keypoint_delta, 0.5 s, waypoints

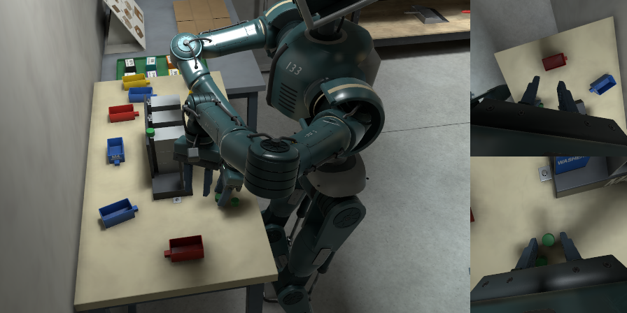R -42 977 921, -33 94 -7, -18 1 98, 45. L -89 794 772, -8 97 -25, -94 1 34, 36. Base. Camera 1875, 0 67 74, 100 0 0

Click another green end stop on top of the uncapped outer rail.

R500500500494500532506499468 L500500500 B500500500
